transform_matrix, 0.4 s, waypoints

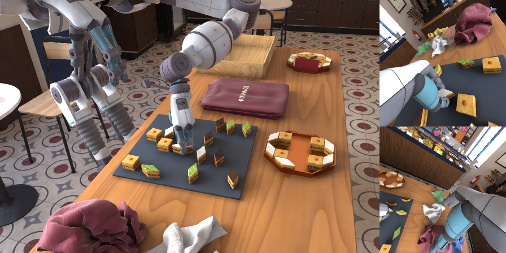R 573 -391 406, 0 0 -100, 100 0 0, 119, tips 21 -14 152, 30 130 154, 6 130 155. L 575 -134 44, 1 -1 -100, -80 60 -1, 11, tips 21 -35 153, 23 -79 155, 9 -54 89. Base. Camera 1122 -764 652, -53 65 -54, 79 61 -5
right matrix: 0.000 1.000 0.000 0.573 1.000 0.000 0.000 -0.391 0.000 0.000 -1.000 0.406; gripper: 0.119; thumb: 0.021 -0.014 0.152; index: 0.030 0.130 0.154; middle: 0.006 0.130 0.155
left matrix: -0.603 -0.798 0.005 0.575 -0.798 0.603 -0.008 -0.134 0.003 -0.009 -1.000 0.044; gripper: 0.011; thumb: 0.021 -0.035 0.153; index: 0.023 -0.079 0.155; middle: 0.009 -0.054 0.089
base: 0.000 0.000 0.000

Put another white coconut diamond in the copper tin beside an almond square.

right matrix: 0.001 1.000 0.000 0.573 1.000 -0.001 0.000 -0.391 0.000 0.000 -1.000 0.406
left matrix: -0.601 -0.799 0.014 0.592 -0.799 0.601 -0.009 -0.127 -0.001 -0.016 -1.000 0.081; gripper: 0.000; thumb: 0.022 -0.044 0.152; index: 0.024 -0.072 0.154; middle: 0.009 -0.054 0.084
